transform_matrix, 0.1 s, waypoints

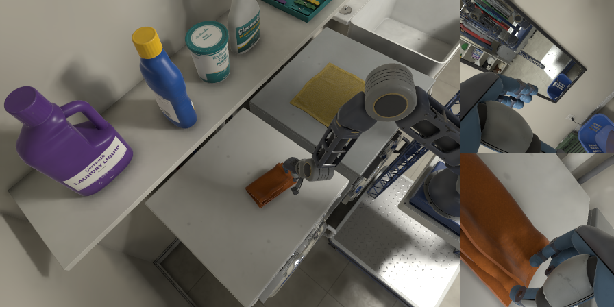R 405 -564 41, 2 9 -100, -19 -98 -9, 17, tips 13 19 104, 13 60 105, 5 36 62, -9 34 55. L 388 -51 776, 0 0 -100, -100 0 0, 81, tips 13 10 103, 18 -89 104, 3 -89 105, -11 -90 102. Camera 798 -367 1087, -26 -37 -89, -68 73 -10
right matrix: 0.982 -0.186 0.016 0.405 -0.187 -0.978 0.092 -0.564 -0.002 -0.094 -0.996 0.041; gripper: 0.017; thumb: 0.013 0.019 0.104; index: 0.013 0.060 0.105; middle: 0.005 0.036 0.062; ring: -0.009 0.034 0.055
left matrix: 0.000 -1.000 -0.001 0.388 -1.000 0.000 0.000 -0.051 0.000 0.001 -1.000 0.776; gripper: 0.081; thumb: 0.013 0.010 0.103; index: 0.018 -0.089 0.104; middle: 0.003 -0.089 0.105; ring: -0.011 -0.090 0.102

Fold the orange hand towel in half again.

right matrix: 0.982 -0.187 0.014 0.408 -0.187 -0.978 0.094 -0.567 -0.003 -0.095 -0.996 0.028; thumb: 0.013 0.018 0.104; middle: 0.006 0.036 0.061; ring: -0.009 0.033 0.055
